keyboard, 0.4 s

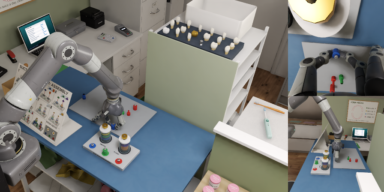R -114 1238 1264, 0 100 0, -84 0 54, 17, tips 0 -21 175, 30 113 167, 0 19 177, -30 115 165. Base. Camera 1274, 3 63 78, 100 -4 0

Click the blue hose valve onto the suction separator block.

> a2 r53 s4 x15 index 0 -7 4 ring 0 -7 5
